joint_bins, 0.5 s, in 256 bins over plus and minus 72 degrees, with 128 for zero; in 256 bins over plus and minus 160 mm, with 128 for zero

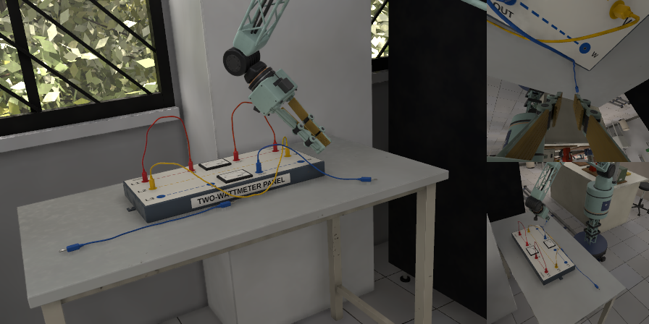R joints 75 59 78 -18 81 -1, 115 -736 132, -44 49 -75, -86 -47 20, 30. Torso joints 221. Camera 895 408 521, -40 -87 -30, -89 44 -9

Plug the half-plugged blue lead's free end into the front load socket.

130 137 123 121 135 100 43 128
